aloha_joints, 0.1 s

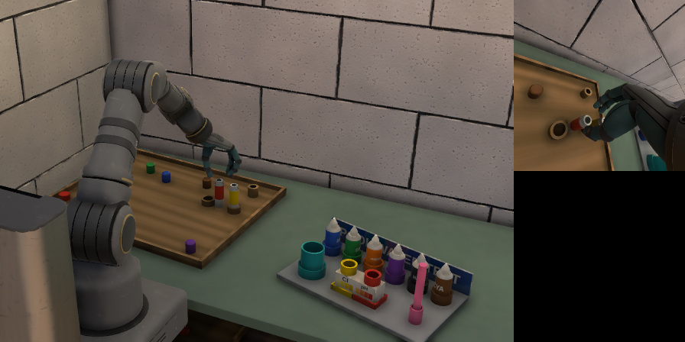R joints -12 38 3 85 -47 48 88, 596 51 961, -1 0 -100, 71 -70 0, 34, tips 13 16 104, 20 63 105, 5 63 105. Torso joints 577. Base. Camera -744 -634 1692, 82 36 -44, 41 -91 2
[-0.214, 0.655, 0.049, 1.476, -0.818, 0.831, 1.542, 0.43, 0.013, 0.016, 0.104, 0.020, 0.063, 0.105, 0.005, 0.063, 0.105, 0.577, 0.000, 0.000, 0.000]

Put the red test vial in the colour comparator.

[-0.206, 0.689, 0.063, 1.497, -0.880, 0.793, 1.607, 0.42, 0.013, 0.017, 0.104, 0.020, 0.062, 0.105, 0.005, 0.062, 0.105, 0.577, 0.000, 0.000, 0.000]
